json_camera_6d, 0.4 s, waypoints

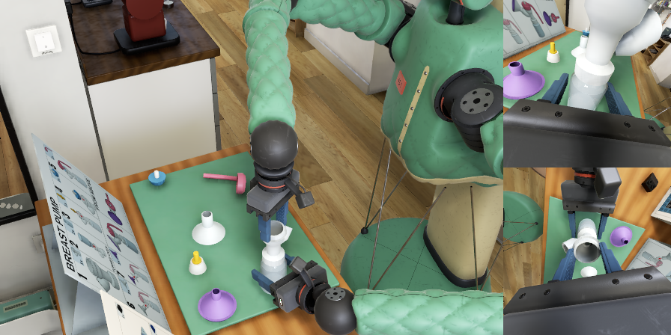R 43 120 1193, 2 77 64, -59 52 -61, 45. L 42 213 1278, -57 -27 78, 80 -39 45, 67. Camera 1041, -2 -77 -64
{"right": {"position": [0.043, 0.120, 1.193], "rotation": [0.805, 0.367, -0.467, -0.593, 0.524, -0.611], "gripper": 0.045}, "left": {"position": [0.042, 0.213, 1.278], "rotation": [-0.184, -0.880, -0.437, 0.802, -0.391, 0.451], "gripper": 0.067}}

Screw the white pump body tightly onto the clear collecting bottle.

{"right": {"position": [0.043, 0.119, 1.193], "rotation": [0.988, -0.111, 0.106, 0.153, 0.623, -0.768], "gripper": 0.034}, "left": {"position": [0.043, 0.212, 1.277], "rotation": [-0.185, -0.879, -0.439, 0.802, -0.393, 0.450], "gripper": 0.067}}
